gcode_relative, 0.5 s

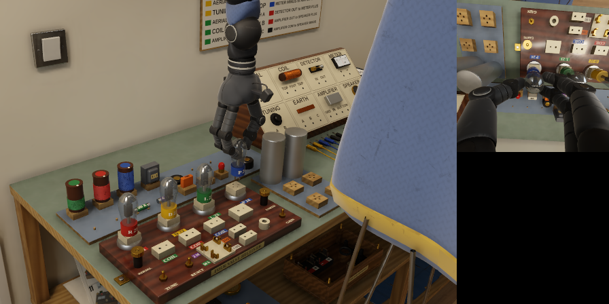R 591 -92 159, -1 -1 -100, -1 100 -1, 27, tips 0 -25 175, 15 26 178, -15 23 177. Base. Camera -166 665 670, 65 -62 -44, -68 -73 4

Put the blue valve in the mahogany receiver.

G91 G1 X-0.1 Y0.6 Z-2.4 A0.0 B0.0 C0.0 S12.5
M100 (thumb) 0.0 -9.8 6.9
M100 (index) 0.0 7.9 4.0
M100 (middle) 0.0 7.9 5.0
